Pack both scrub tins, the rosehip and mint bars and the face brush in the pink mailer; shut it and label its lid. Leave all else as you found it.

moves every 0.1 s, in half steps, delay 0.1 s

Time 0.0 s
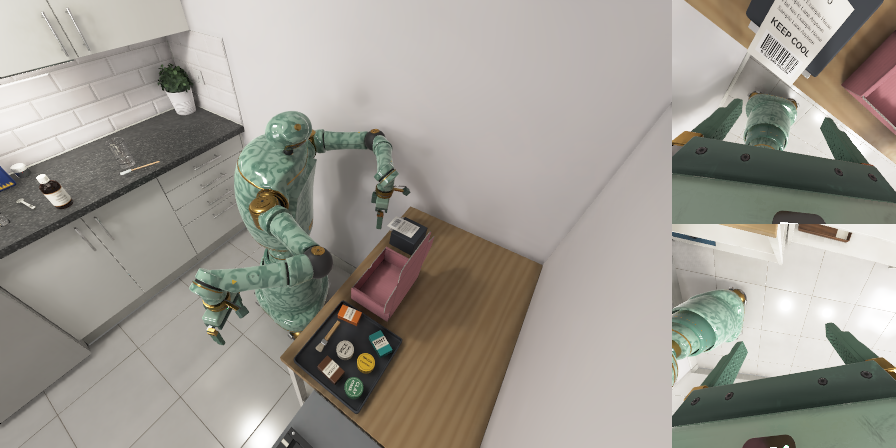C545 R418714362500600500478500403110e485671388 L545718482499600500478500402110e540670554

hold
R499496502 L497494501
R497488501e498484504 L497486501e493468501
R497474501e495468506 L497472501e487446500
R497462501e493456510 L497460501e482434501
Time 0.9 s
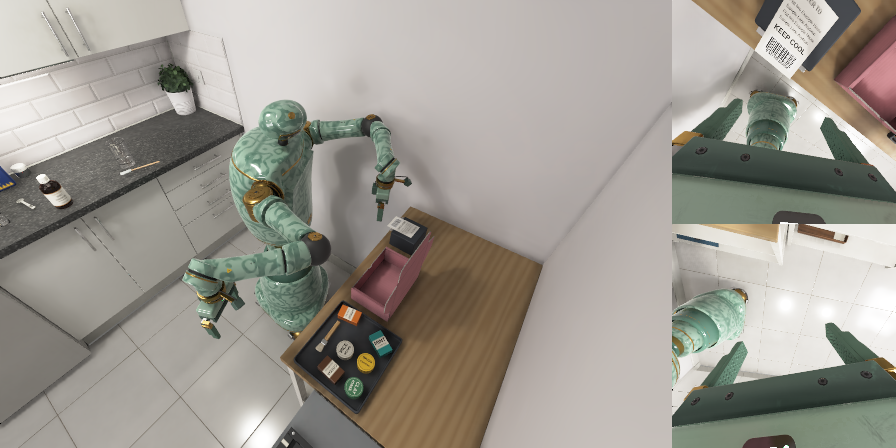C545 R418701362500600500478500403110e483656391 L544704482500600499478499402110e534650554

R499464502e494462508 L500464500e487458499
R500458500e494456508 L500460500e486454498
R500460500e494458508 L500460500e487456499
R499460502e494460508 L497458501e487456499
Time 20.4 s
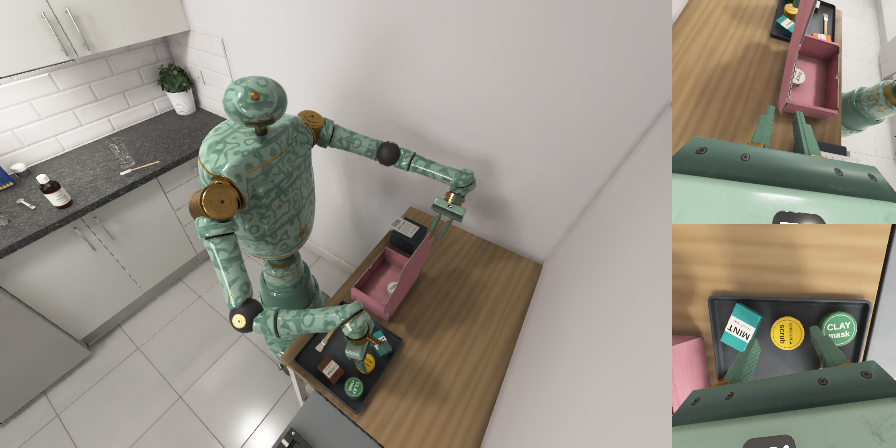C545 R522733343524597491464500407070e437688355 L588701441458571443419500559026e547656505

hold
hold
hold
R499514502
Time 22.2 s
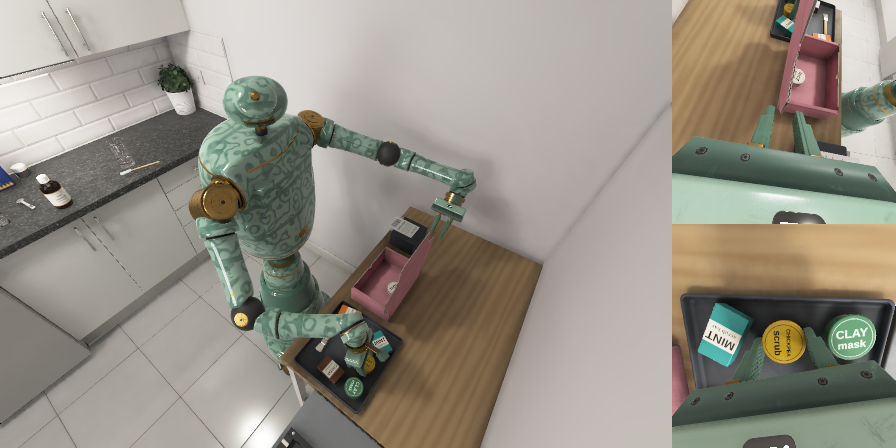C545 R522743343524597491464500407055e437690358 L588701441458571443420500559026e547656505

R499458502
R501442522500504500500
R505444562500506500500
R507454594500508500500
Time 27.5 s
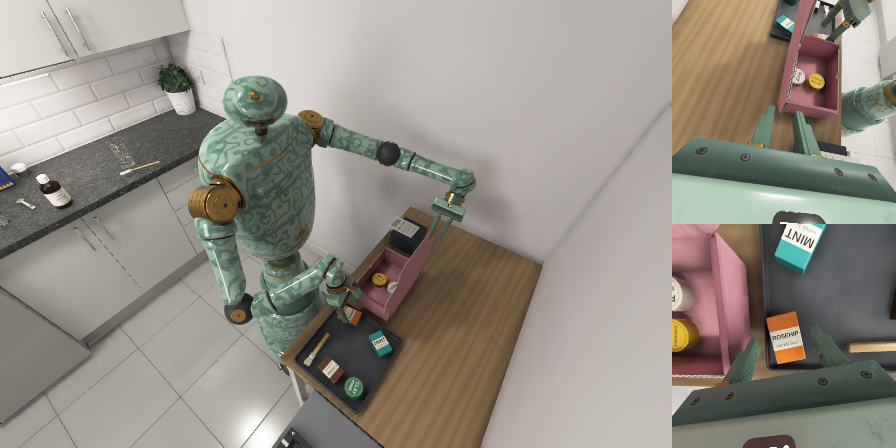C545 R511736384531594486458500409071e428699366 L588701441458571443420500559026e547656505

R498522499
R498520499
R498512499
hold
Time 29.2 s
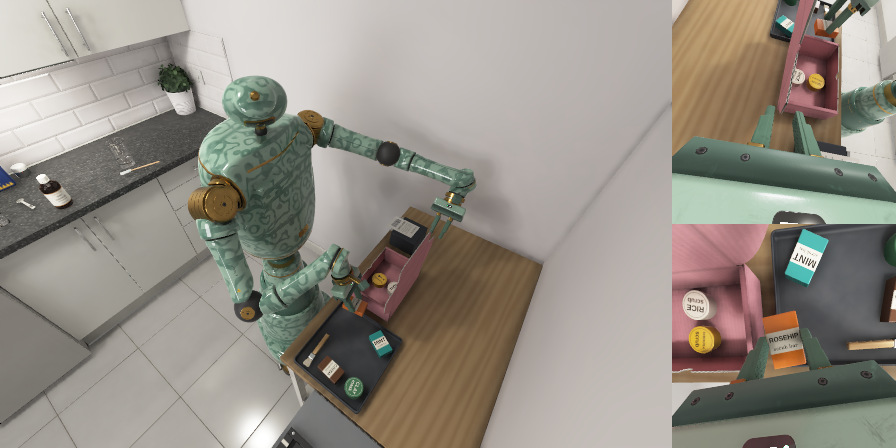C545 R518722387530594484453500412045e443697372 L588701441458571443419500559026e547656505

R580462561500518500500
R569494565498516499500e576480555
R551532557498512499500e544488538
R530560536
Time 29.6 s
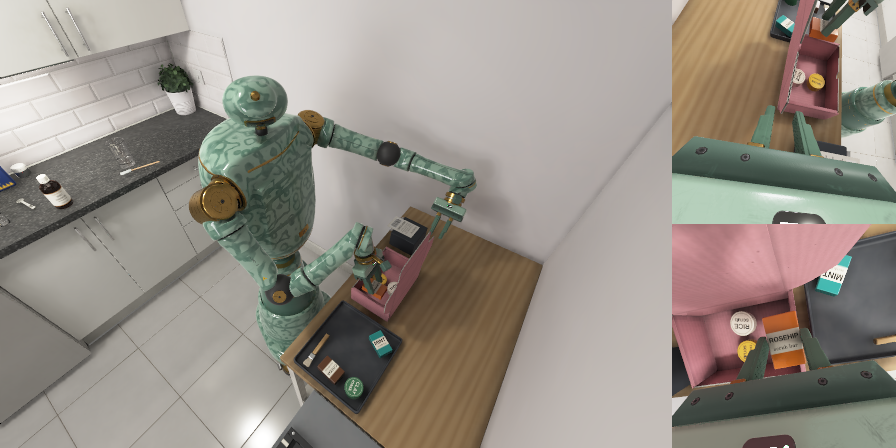C545 R534717399527594480442499418045e460693383 L589701441458571443419500559026e547656505

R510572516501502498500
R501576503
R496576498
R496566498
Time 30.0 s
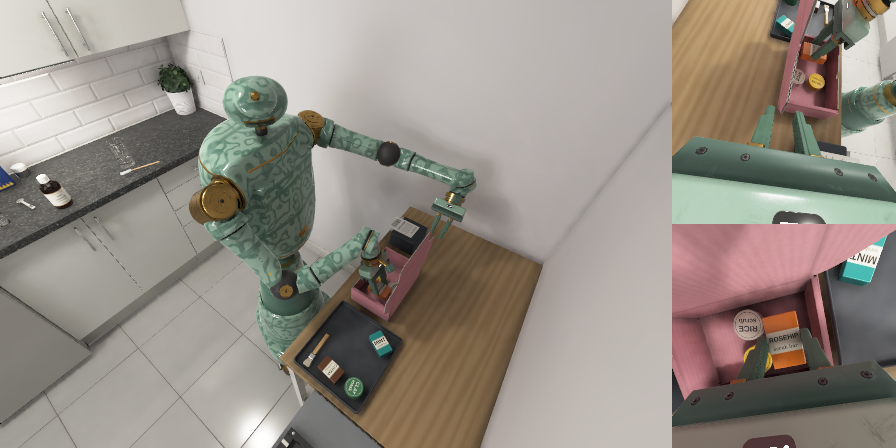C545 R537732402527594479440499420045e458695383 L588701441458571443419500559026e547656505

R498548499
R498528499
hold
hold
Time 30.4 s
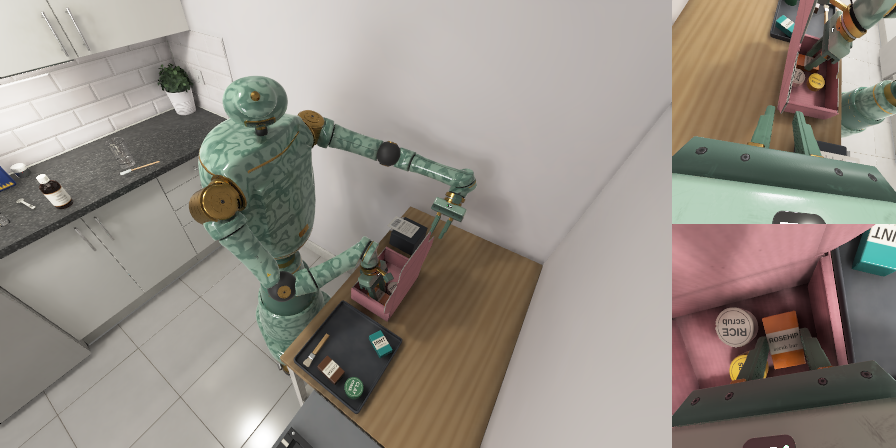C545 R537740402527594480441500420045e457696383 L589701441458571443419500559026e547656505

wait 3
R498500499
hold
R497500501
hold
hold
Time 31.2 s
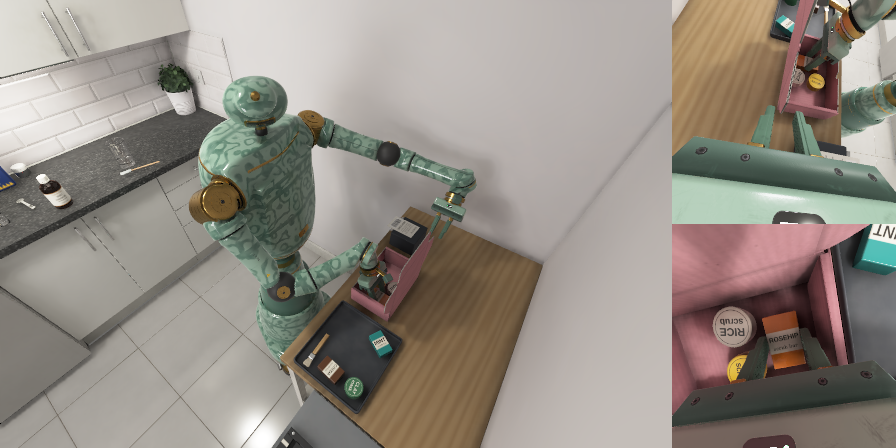C545 R537741402527594480441500420045e456696383 L588701441458571443420500559026e547656505

R500500500500500500510
R500500500500500500509
hold
hold
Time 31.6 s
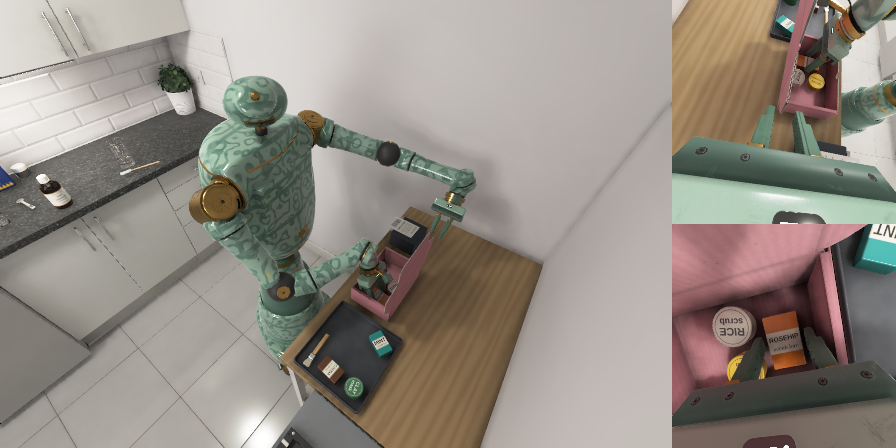C545 R537741402527594480441500420054e456696383 L588701441458571443420500559026e547656505

R498494499
R498470499
R498442499e509492495
R500418500e515488496
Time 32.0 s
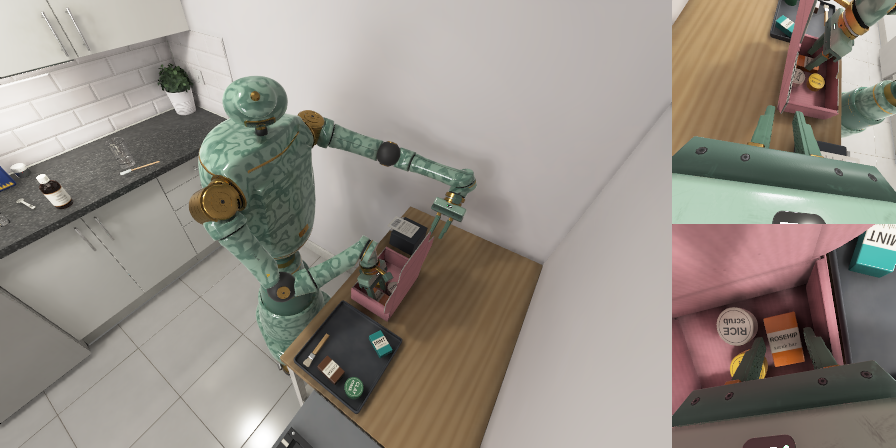C545 R537735402527594480441500419054e457695383 L588701441458571443420500559026e547656505

R497406492500494500500
R486410467500480504500
R475426440501462507500
R466446416500450509500
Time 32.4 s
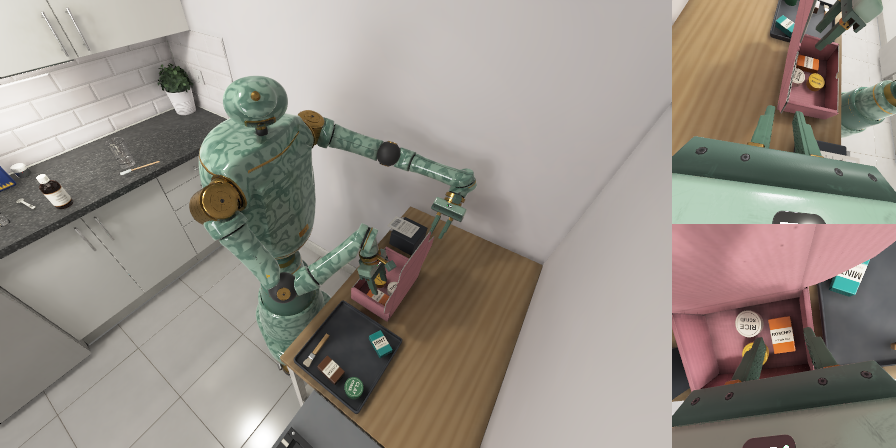C545 R534717396528595484453499412054e457693377 L589701441458570443420500559026e547656505

R462462405502442510500
R464472402501440512500
R467478403501438512500
R484498411502440510500
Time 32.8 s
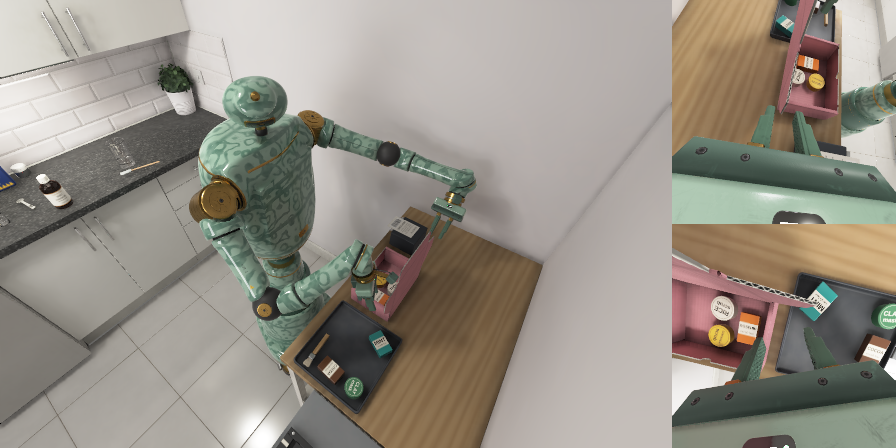C545 R527711376525597496494498400054e449687361 L588701441458571443419500559026e547656505

R502520419500440509500e493490486
R523548431500442509500e517498510
R535568443500446509500
R532580464499462506500
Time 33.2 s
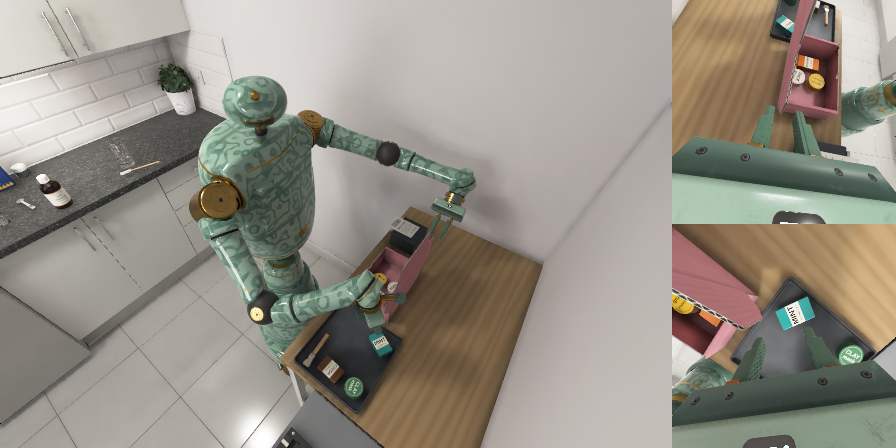C545 R530719361517598507536500407054e451685361 L588701441458571443419500559026e547656505

R525580483497480501500
R514574498
R507558503498498499500
R505534504
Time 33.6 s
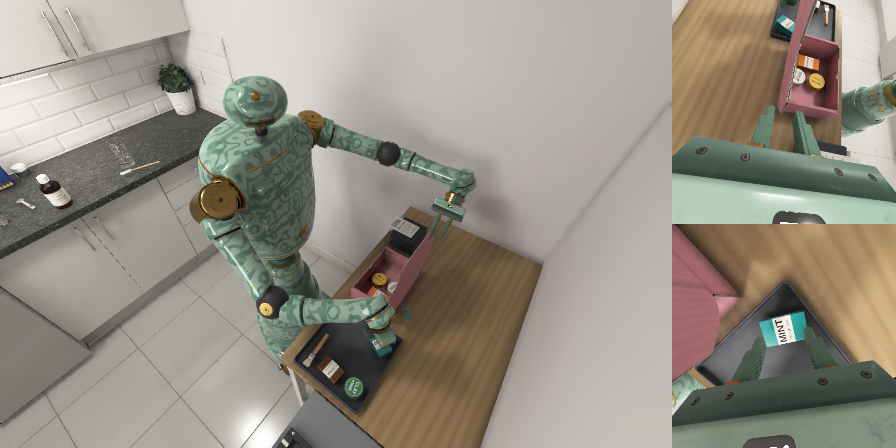C545 R534734359515598509544501410054e454687365 L588701441458571443419500559026e547656505

R504512502498500499500
hold
hold
hold
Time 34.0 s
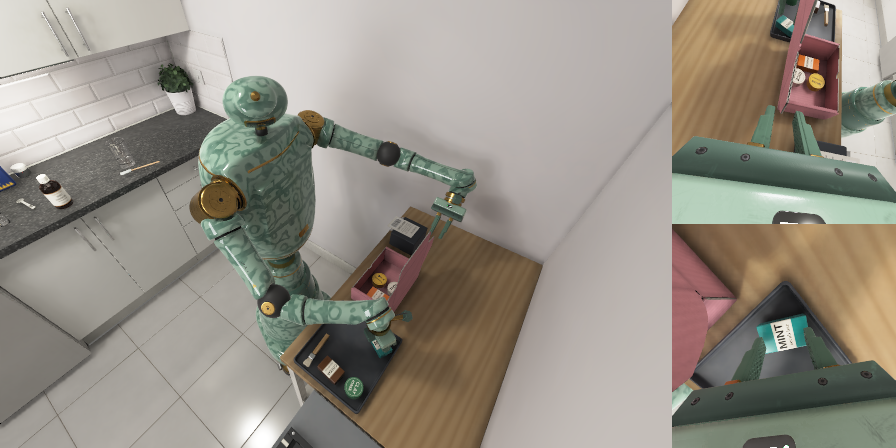C545 R535736359516598508544500410054e455687366 L588701441458571443420500559026e547656505

hold
R497498501500500500536
hold
hold
hold
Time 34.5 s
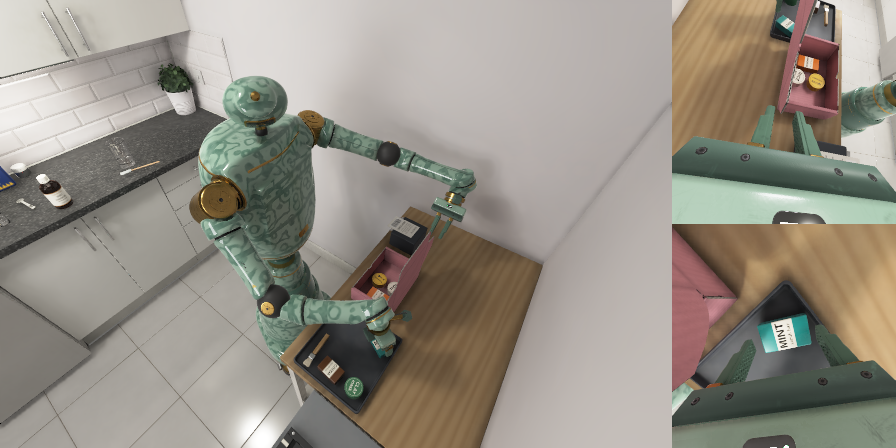C545 R534736359516598508544500410090e454687366 L588701441458571443420500559026e547656505

R502504501
R504514502500496500500
R503520503
R501522503
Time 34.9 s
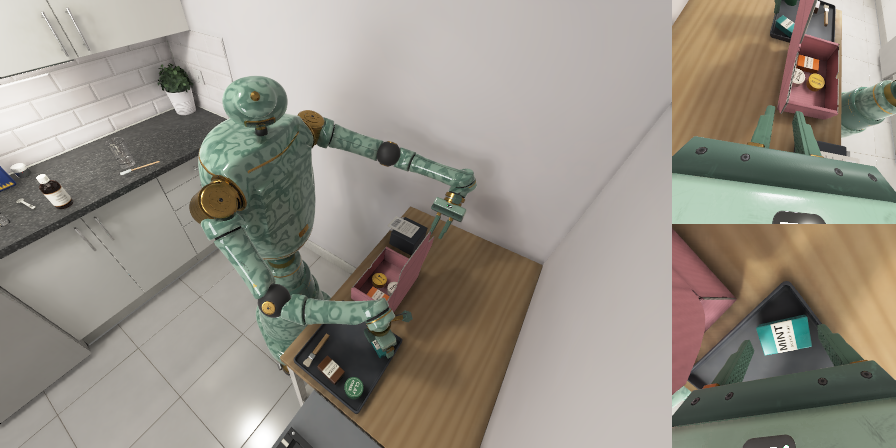C545 R535738359515598508546500411090e455687366 L588701441458571443420500559026e547656505

R499516502
hold
hold
hold
R498500499500498500479
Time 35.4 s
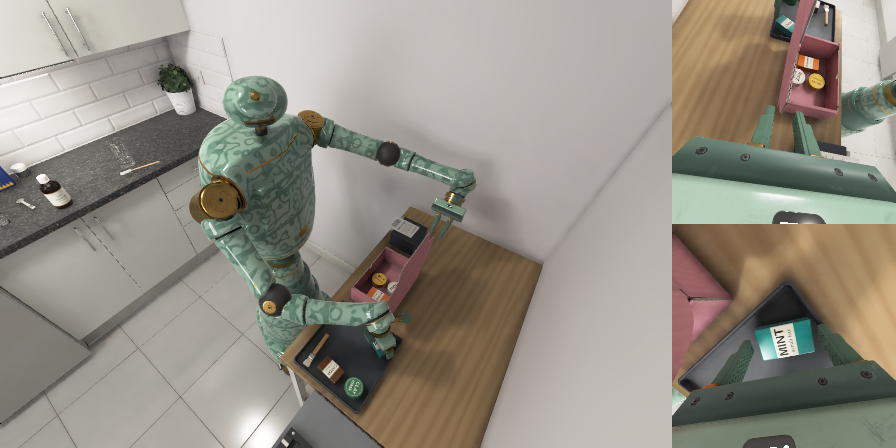C545 R535741359515598508546500411090e455688367 L588701441458571443420500559026e547656505

hold
hold
hold
R495486502
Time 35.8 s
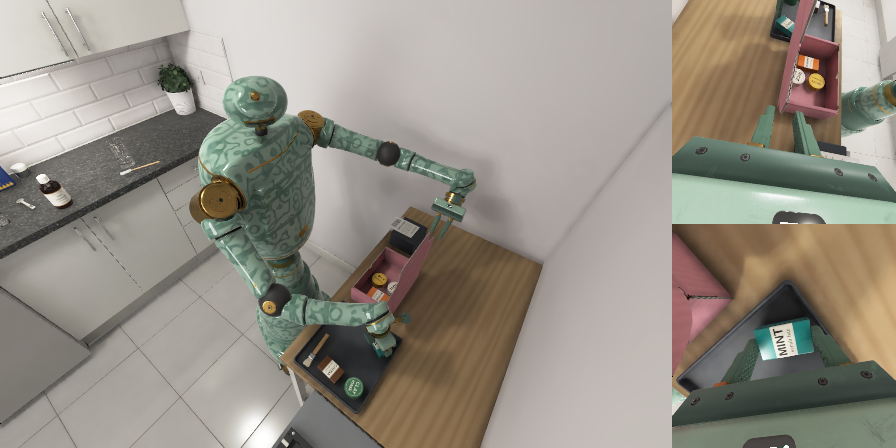C545 R535741359515598508547500412074e455688367 L588701441458571443420500559026e547656505

R486462502500500500494
R470442508
R451432519500498500500
R440434540500492500500
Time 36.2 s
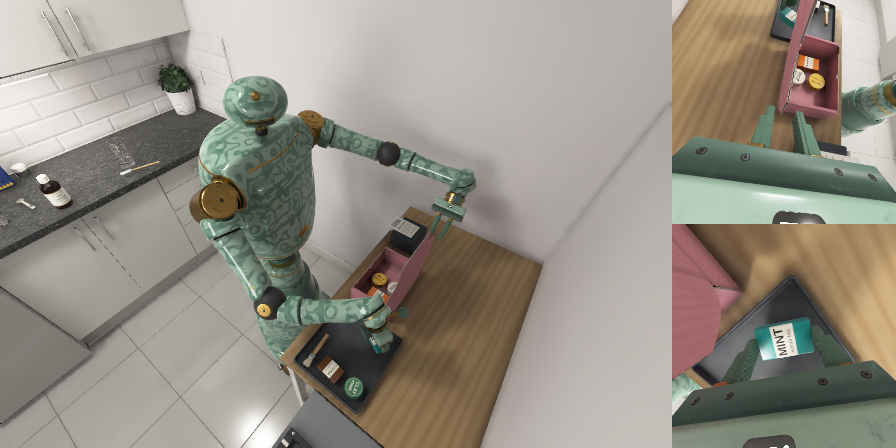C545 R529730361516598508547499412073e449689363 L589701441458571443420500559026e547656505

R438438564502486501500
R454448585501482503500
R484460601501480503500
R519474608501480503500e546498530
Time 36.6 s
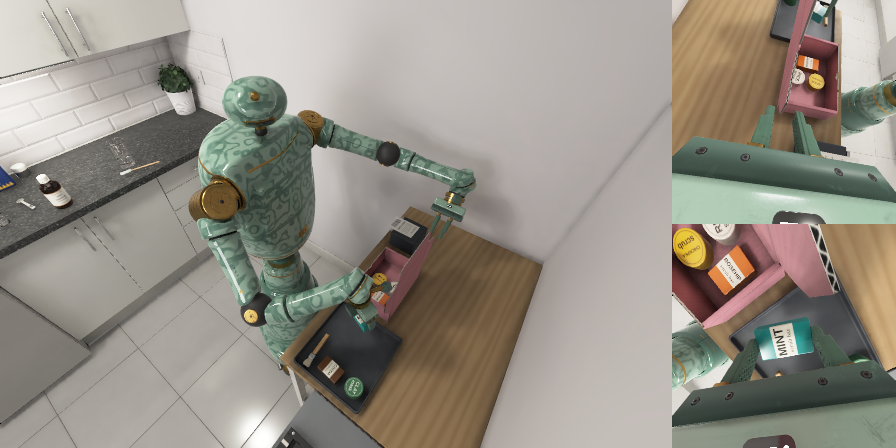C545 R520720377515598509557499418073e445689361 L588701441458571443420500559026e547656505

R547488603502482501500e567500551
R563496597502482501500e573496562
R568498595500482500500e575490567
R568498595501482498500e572484573
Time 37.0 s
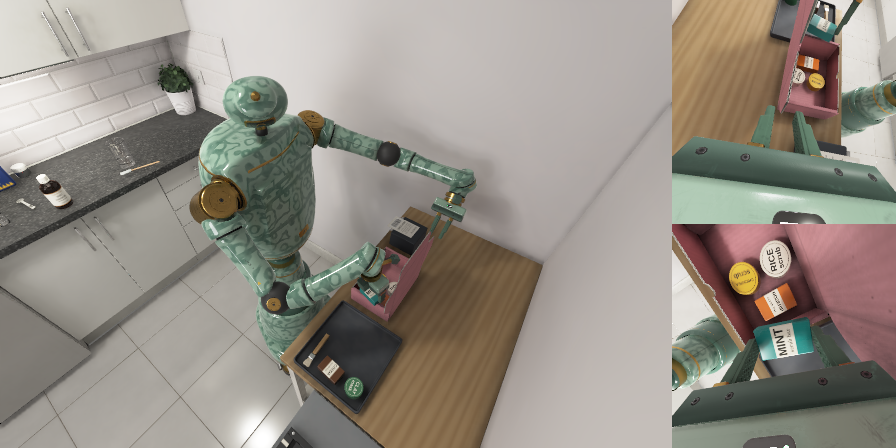C545 R532718398512599512567501426073e460688373 L589701441458571443420500559026e547656505

R568498595501482498500
R569498594499484497500
R569498594499484497500
R565506587501484498500
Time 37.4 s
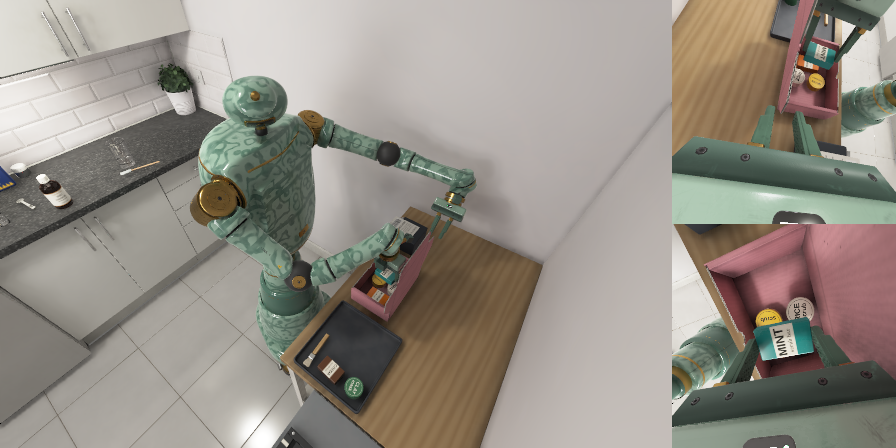C545 R547718417510599513576501435073e474682389 L588701441458571443420500559026e547656505

R555520576501486498500
R539540553499490497500
R518560524
R505572504
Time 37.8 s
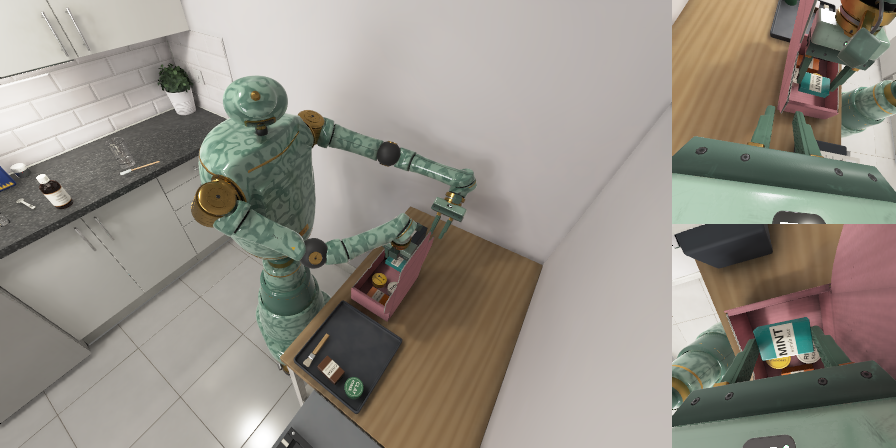C545 R556726429509599513581500441073e481675401 L589701441458571443419500559026e547656505

R499574497
R499564497
R498548499
R498528499
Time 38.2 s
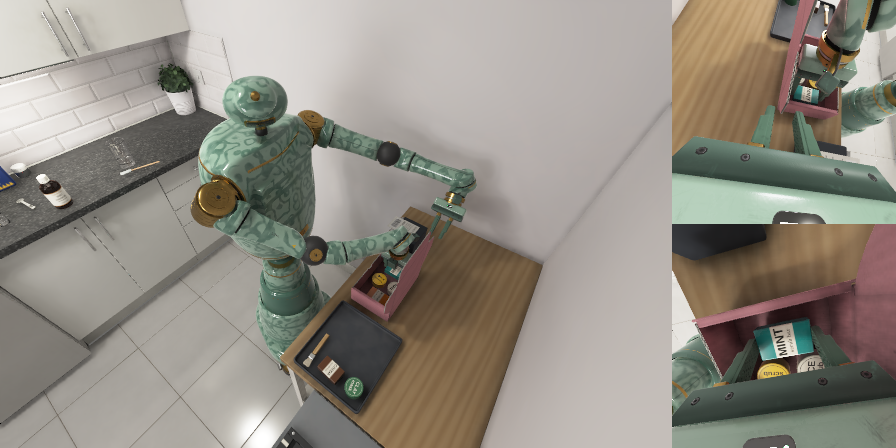C545 R556740429510599514580500441073e481677404 L589701441458571443420500559026e547656505

hold
hold
hold
R500500500500500500510
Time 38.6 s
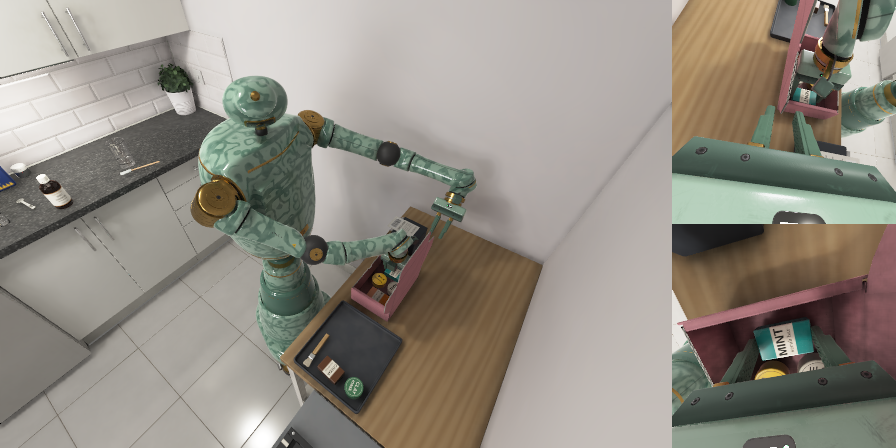C545 R556741429510599514580500441073e481677404 L589701441458571443420500559026e547656505

R500500500500500500509
hold
hold
R497484501
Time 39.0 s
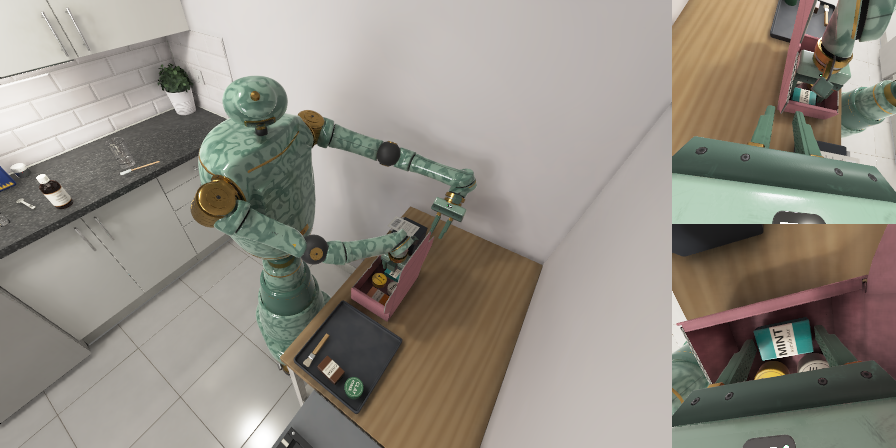C545 R556741429510599514580500441082e481677404 L588701441458571443420500559026e547656505

R497460501
R500434500
R500414500
R486418487
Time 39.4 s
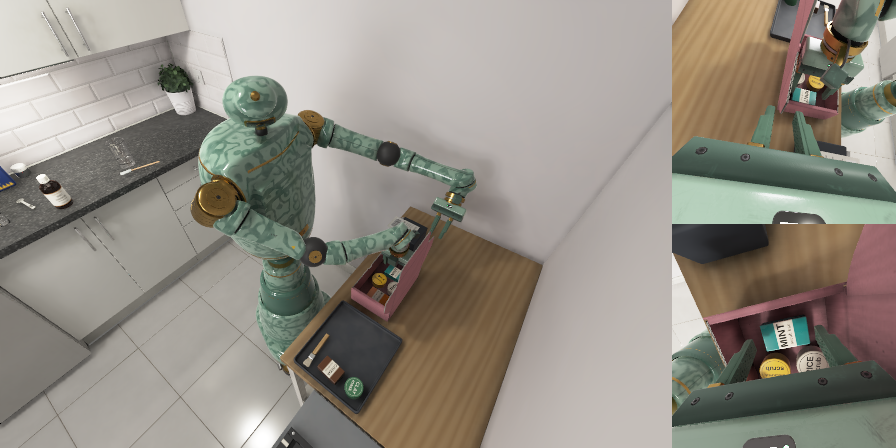C545 R556729429510599514580500441082e481677401 L588701441458571443420500559026e547656505

R462440463
R438468438
R425488424502500501500
R421500419
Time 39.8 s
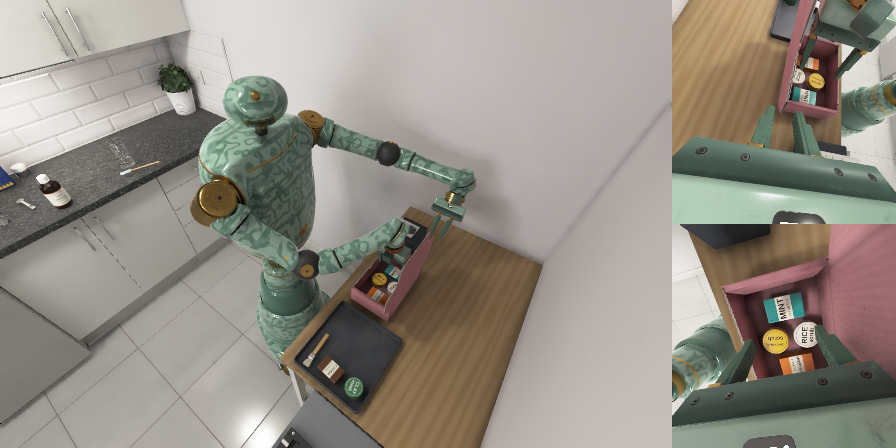C545 R545720418511598514580499441082e472684389 L588701441458571443420500559026e547656505

R421504419501498503500
R420506421
R420510421
R419514418
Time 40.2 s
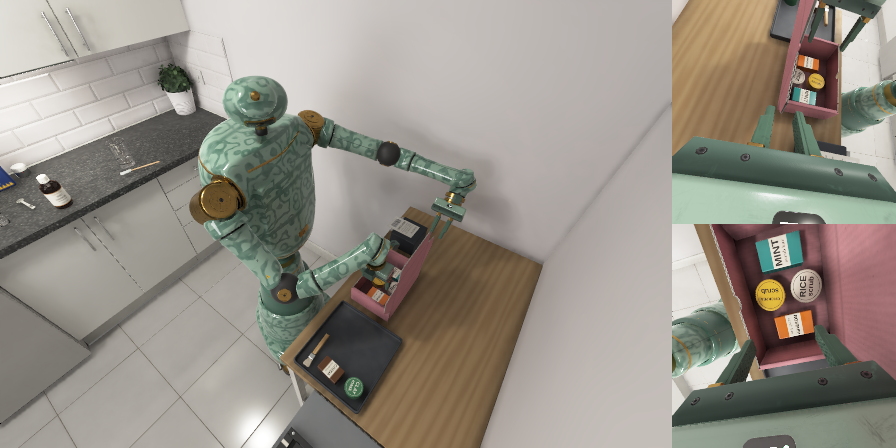C545 R529721401511598514581499441082e457691374 L589701441458570443420500559026e547656505

R421516419
R421518419499498502500
R420520421e411510454
R420520421e408508464
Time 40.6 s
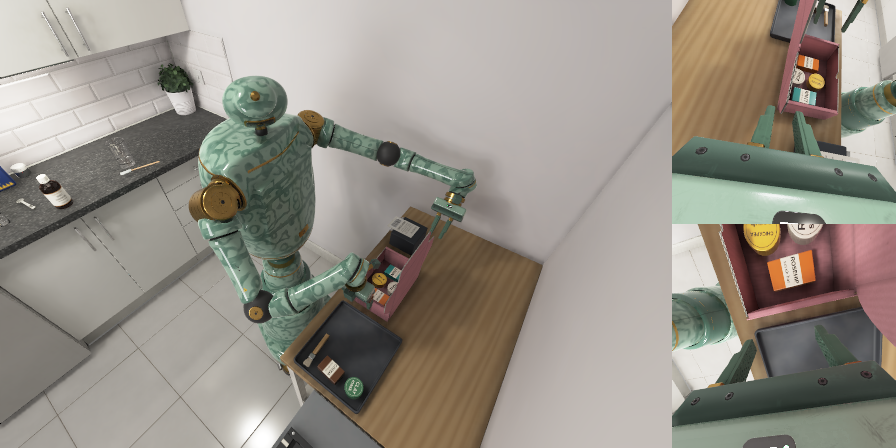C545 R512725385511598514582499442082e439693362 L588701441458571443420500559026e547656505

R420520421e409502467
R421520419e410496470
R422520420500498500500e411492474
R423522423e414490480
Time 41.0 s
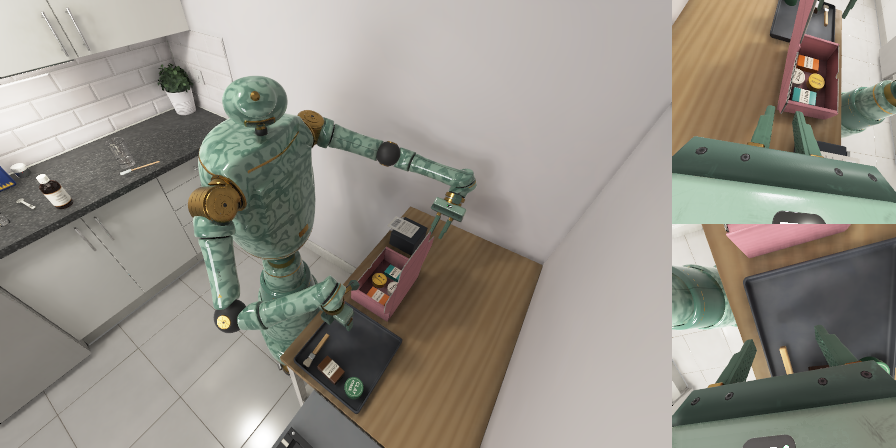C545 R496729368510598514582500443082e420693356 L588701441458571443420500559026e547656505

R426526426e419490489
R441534442e438496500
R465542466e465508513
R486536487
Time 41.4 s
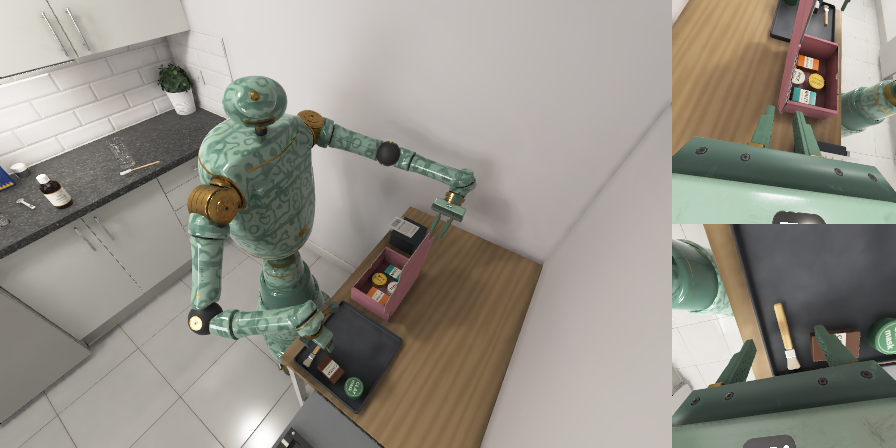C545 R484736356510598514582500443082e407692356 L588701441458571443420500559026e547656505

R496518498
hold
hold
R500510500500498500460
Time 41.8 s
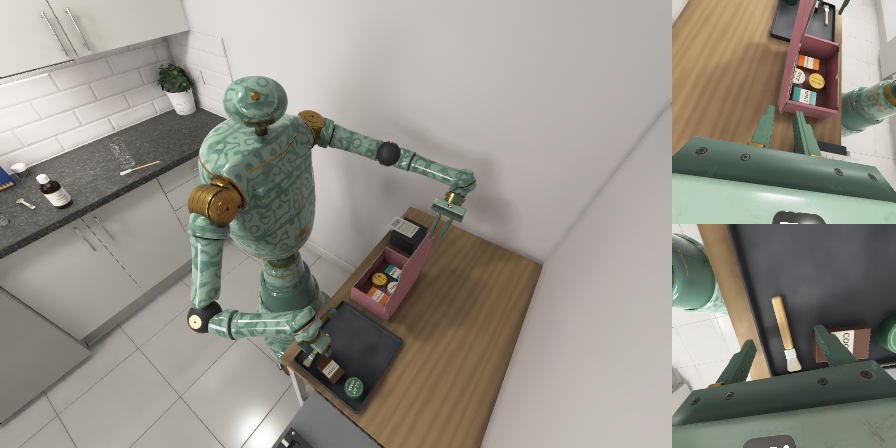C545 R483738356510598514582500443082e406693357 L588701441458571443419500559026e547656505

R502522501500498500460
R502526501500498500460
R498532504501498503478
R496534505
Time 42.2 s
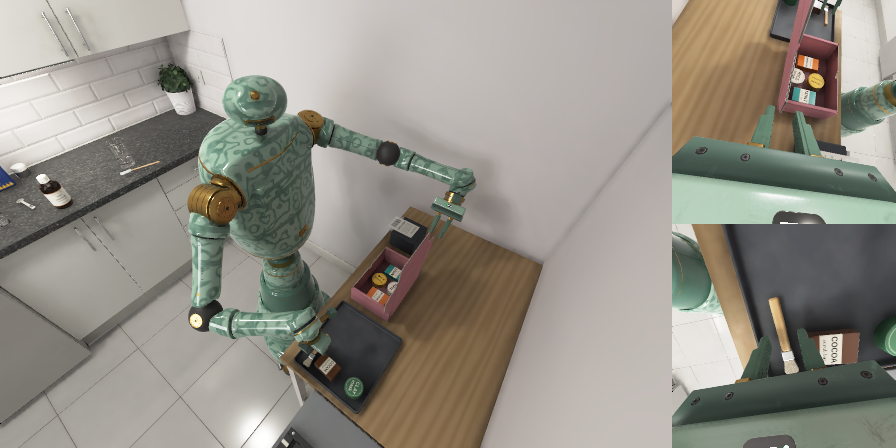C545 R484739356512598513583497444024e407694358 L588701441458570443420500559026e547656505

hold
hold
hold
hold
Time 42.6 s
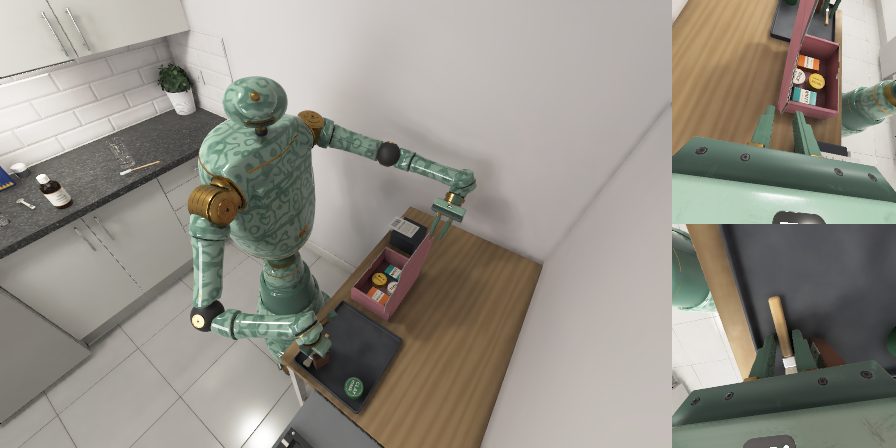C545 R484744356509599514583500444024e407695360 L589701440458571443420500559026e547656505

hold
hold
hold
hold
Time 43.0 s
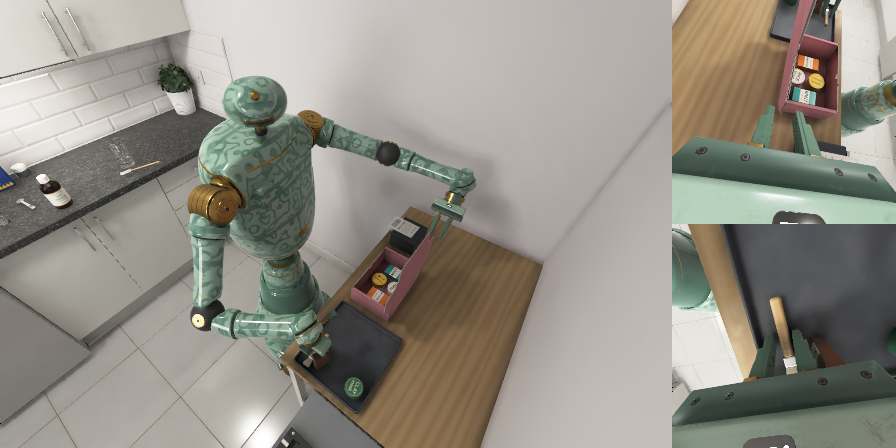C545 R484744356509599514583500444024e407695360 L589701441458571443419500559026e547656505

hold
R497498501500500500485
R498500499
hold
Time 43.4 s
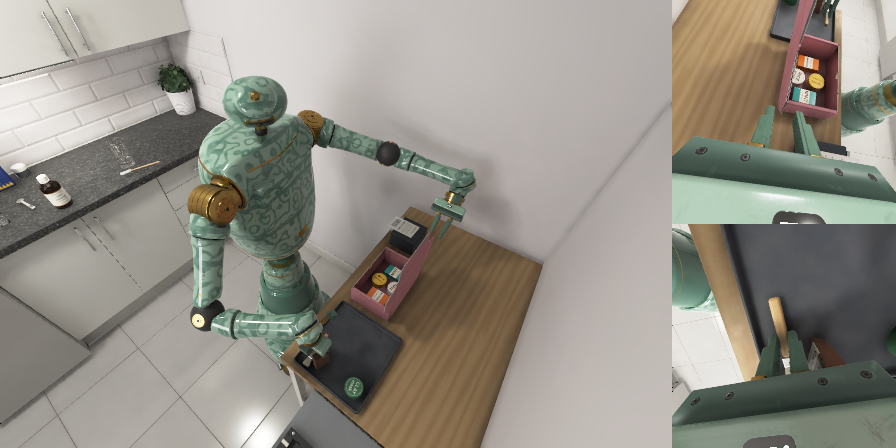C545 R484744356509598515583500444013e407695359 L588701441458571443420500559026e547656505

R500500500
R500498500500500500495
R500476500500500500504
R503448503e504484482
R525438527
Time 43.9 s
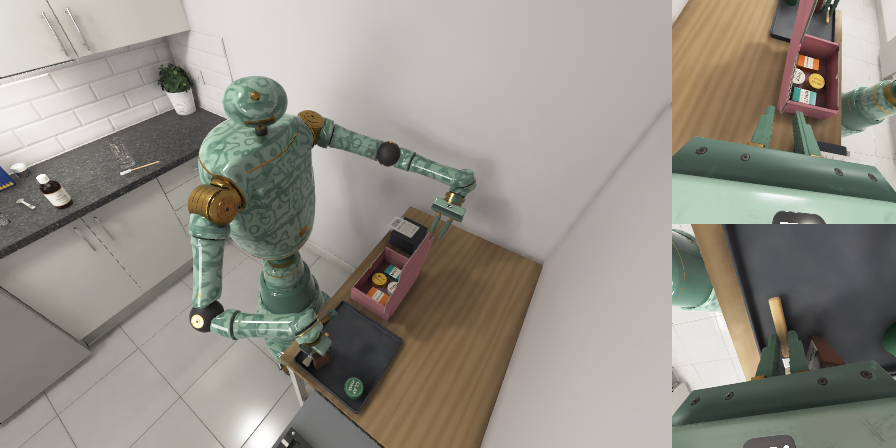C545 R484738356509599514583500444013e407693357 L588701441458571443420500559026e547656505

R550444554
R568450573500502500500
R573456580e583502505
R574460583e590502515
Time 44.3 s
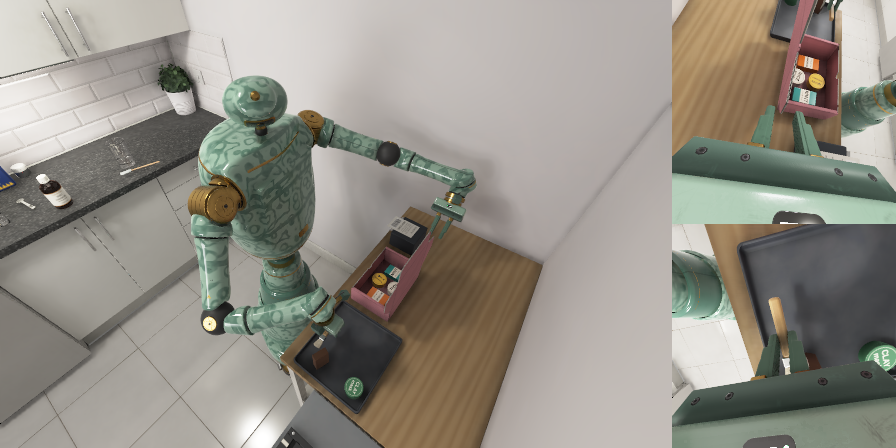C545 R496728369509599514582500443013e421692356 L589701441458571443420500559026e547656505

R574464583e592498520
R575470585501502498500e592496529
R575480585e590498539
R576488588500502500500e589500550
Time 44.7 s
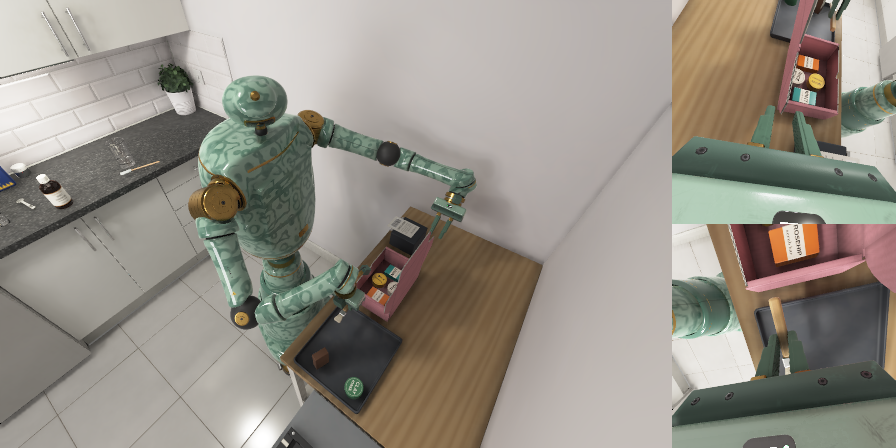C545 R512722387510599514582500443013e441692362 L588701441458571443420500559026e547656505

R576494588500502500500e585498559
R575498590e579496567
R576498588501502498500e575492572
R574498587e571488575
